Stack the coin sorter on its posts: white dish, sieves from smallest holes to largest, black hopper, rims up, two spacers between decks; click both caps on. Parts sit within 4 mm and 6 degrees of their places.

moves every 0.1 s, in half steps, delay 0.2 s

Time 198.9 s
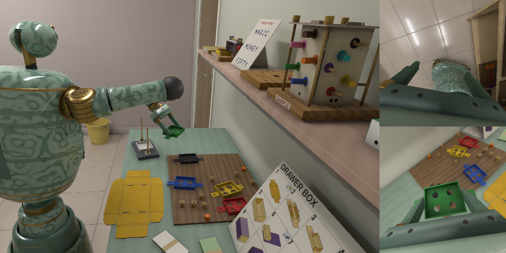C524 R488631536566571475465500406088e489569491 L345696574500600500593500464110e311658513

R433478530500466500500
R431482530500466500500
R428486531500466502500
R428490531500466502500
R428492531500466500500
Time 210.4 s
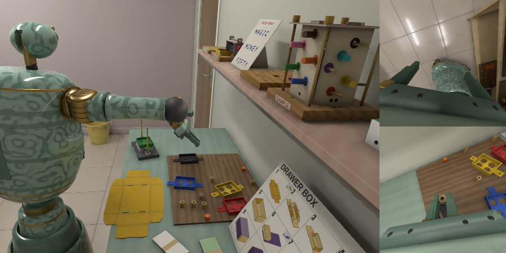C524 R516644529571570499498500400015e494580464 L345696574500600500593500464110e311659512

R407476552500466502500
R407476550500466500500e494482552
R407476548500466500500
R407474548500466500500
R407474548500466502500
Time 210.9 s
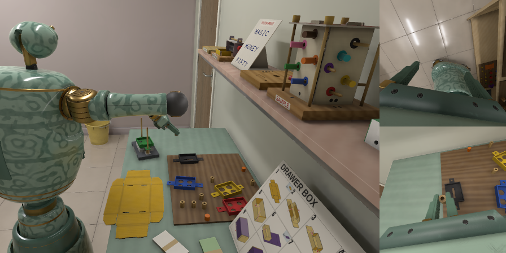C524 R491637543568570521529500404015e494577474 L345696574500600500593500464110e311658512

R407474548500468502500
R407474548500468500500
R407474548500466500500
R409476549500466502500
R412478545500468502500
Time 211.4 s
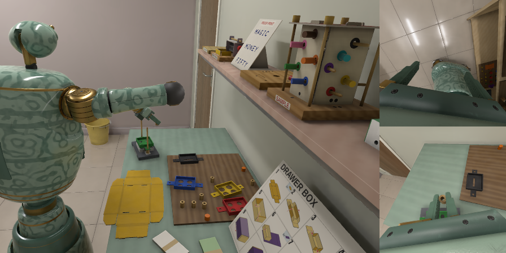C524 R465630556558570541558500418015e489572491 L345696574500600500593500464110e310658513

R423486541502472500500
R436494533502476500500e473492540
R458506520500484500500e486502526
R478512511500492500500e494510515
R493510505e499508506
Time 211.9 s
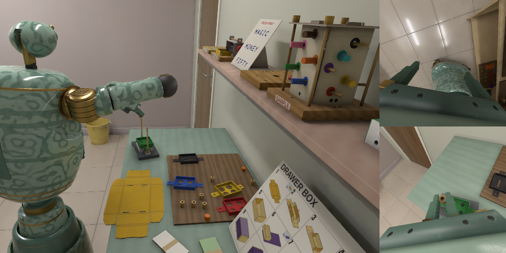C524 R443626568544571555578500437015e482569506 L345696574500600500593500464110e310658513

R498504500
hold
hold
hold
R507500507
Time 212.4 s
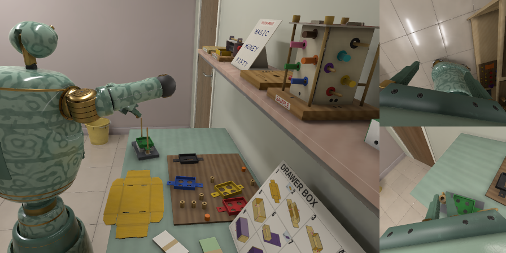C524 R440628569542571557580500440015e481571508 L345696574500600500593500464110e311658512

R514500516
R515502521
R513502518
R510504512
R503508505
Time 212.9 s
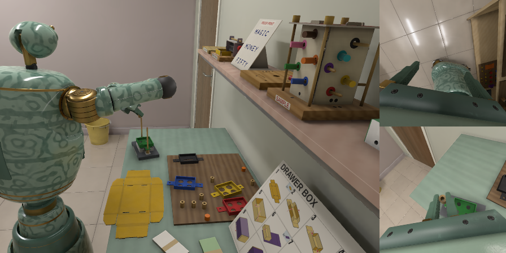C524 R443628573543571557580500440015e481572508 L345696574500600500593500464110e311658512

R500512500
R500512500
hold
hold
R498500498
